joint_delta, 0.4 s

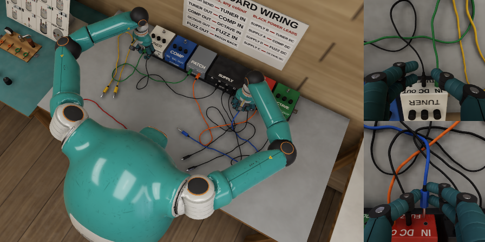R joints 81 54 -66 84 84 -87 -47, 538 -217 888, -1 -1 -100, -7 100 0, 6, tips 0 -12 145, 12 10 146, -12 12 146. L joints 75 61 -51 85 -98 97 124, 537 291 935, 0 1 -100, 7 100 1, 19, tips 0 19 145, 12 -17 146, -12 -18 146. Torso joints 468. Base. Camera -135 -241 2087, 37 17 -91, 49 -87 4

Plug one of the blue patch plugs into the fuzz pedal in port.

R498499500498495507498494t500520490i500485494m500484493 L500500500499500500499503t500501500i500499500m500499500 B500500500
